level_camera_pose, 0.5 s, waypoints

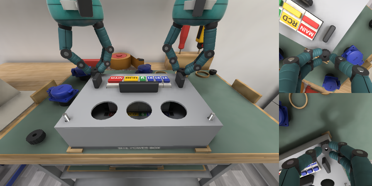R 109 105 252, 0 100 1, 93 0 -37, 13, tips 0 -16 146, 12 15 147, -12 15 147. L -115 106 250, 0 100 0, -87 0 -50, 14, tips 0 16 146, 12 -15 147, -12 -14 147. Base. Head 0 37. Camera 216, 0 60 80, 100 0 0
R527526313500600501593500463013t500500500i500500500m500500500 L471526313500600500413500450014t500500500i500500500m500500500 B500500500 E500500

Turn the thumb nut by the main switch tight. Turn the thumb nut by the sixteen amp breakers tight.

R527525313500600500595500469013t500498500i500503500m500500499 L471525313500600500416500445006t500497498i500505498m500498499 E500499
